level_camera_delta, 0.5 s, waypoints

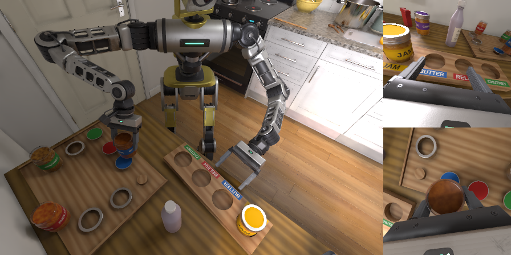R -229 576 401, -9 91 -39, -98 0 22, 69. L 157 596 294, -72 33 -61, -64 0 77, 101. Base. Camera 674, 3 76 65, 100 -4 0

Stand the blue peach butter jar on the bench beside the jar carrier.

R586505523498478499492 L406502567501527500500 B500500500
